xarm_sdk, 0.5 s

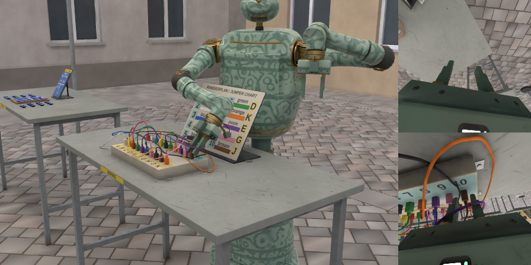R 564 -5 923, 62 -24 -75, 35 94 -1, 27. L 372 379 1146, 16 5 -99, -35 94 -1, 50. Base. Camera 1866 924 1395, -80 -55 -24, -57 82 -1
right.set_servo_cartesian([564.1, -5.1, 922.7, -179.2, 41.8, 159.9])
right.set_gripper_position(208)
left.set_servo_cartesian([372.3, 378.5, 1145.5, -179.6, 9.5, -159.6])
left.set_gripper_position(388)
base.move(0.0, 0.0, 0.0)

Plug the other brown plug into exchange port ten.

right.set_servo_cartesian([516.3, -33.0, 1033.4, -179.2, 35.1, 160.2])
right.set_gripper_position(264)
left.set_servo_cartesian([372.5, 378.4, 1145.3, -179.6, 9.5, -159.6])
